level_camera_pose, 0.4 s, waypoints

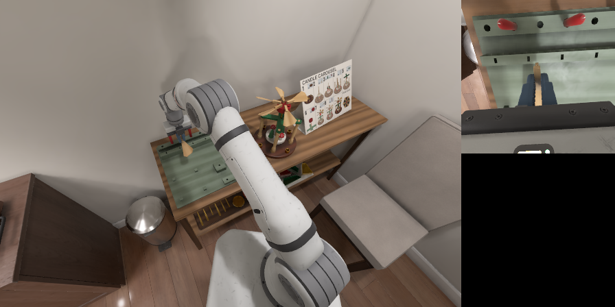R -236 662 598, -2 100 4, 87 0 49, 9. Camera 776, 0 79 61, 100 0 0
R441666400498600504587500549009

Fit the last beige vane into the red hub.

R473644413500600501578500563000
